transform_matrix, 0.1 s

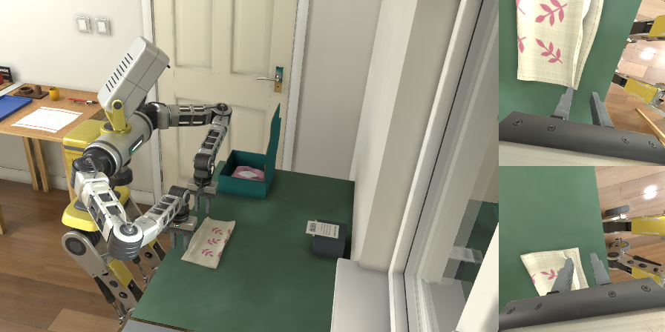R 312 -133 52, 0 0 -100, -100 -1 0, 32. L 318 96 51, -1 -1 -100, -100 0 1, 32. Base. Camera 783 -1314 1124, -17 84 -51, 97 23 5
right matrix: 0.007 -1.000 -0.003 0.312 -1.000 -0.007 0.002 -0.133 -0.002 0.003 -1.000 0.052; gripper: 0.032
left matrix: 0.001 -1.000 -0.006 0.318 -1.000 -0.001 -0.006 0.096 0.006 0.006 -1.000 0.051; gripper: 0.032
base: 0.000 0.000 0.000

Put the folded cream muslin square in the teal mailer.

right matrix: 0.007 -1.000 -0.004 0.306 -1.000 -0.007 0.002 -0.137 -0.002 0.004 -1.000 0.071
left matrix: 0.001 -1.000 -0.007 0.309 -1.000 -0.001 -0.006 0.098 0.006 0.007 -1.000 0.071
